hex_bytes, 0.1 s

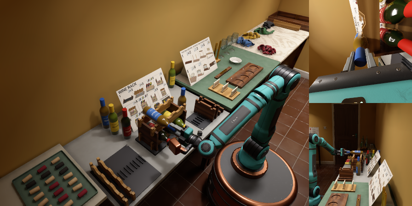R 107 867 840, -75 -1 66, 1 100 2, 29. Base. Camera 1085, 1 64 77, 100 -1 0

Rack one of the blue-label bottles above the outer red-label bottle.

800800800800800800FFF800800800
